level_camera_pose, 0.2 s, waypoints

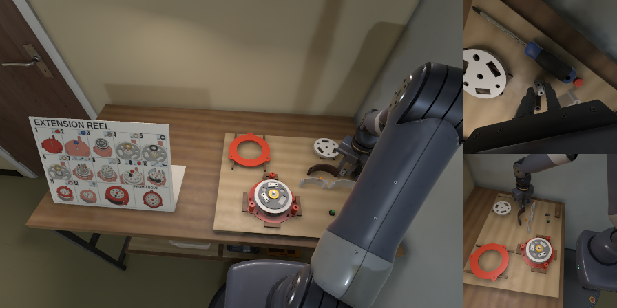R 411 661 460, 0 100 0, 73 0 -69, 23. Base. Camera 1511, 0 78 62, 100 0 0
R603665365500600500573500431023 B500500500

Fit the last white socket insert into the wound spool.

R603667365500600500572500431023
